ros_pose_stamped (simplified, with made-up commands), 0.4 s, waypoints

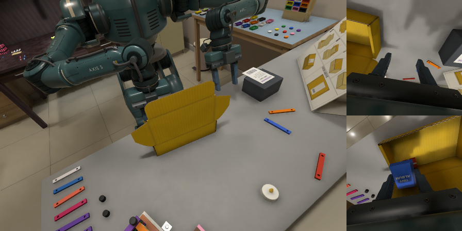R 510 -69 823, 13 -3 -99, 5 100 -2, 48. L 464 209 827, 36 1 -93, -3 100 0, 60. Base. Camera 873 -94 1198, -68 15 -72, 35 93 -14
right_pose: {position: {x: 0.5098, y: -0.0690, z: 0.8235}, orientation: {x: 0.024, y: 0.997, z: -0.012, w: 0.068}}
right_gripper: {position: 0.0479}
left_pose: {position: {x: 0.4645, y: 0.2086, z: 0.8273}, orientation: {x: -0.014, y: 0.983, z: 0.001, w: 0.182}}
left_gripper: {position: 0.0602}
base: {forward: 0.0000, left: 0.0000, turn_left: 0.000}

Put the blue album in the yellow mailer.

right_pose: {position: {x: 0.4992, y: 0.0378, z: 0.8141}, orientation: {x: -0.005, y: 0.997, z: -0.010, w: 0.071}}
right_gripper: {position: 0.0442}
left_pose: {position: {x: 0.4645, y: 0.2086, z: 0.8274}, orientation: {x: -0.014, y: 0.983, z: 0.001, w: 0.182}}
base: {forward: -0.0001, left: 0.0001, turn_left: 0.000}
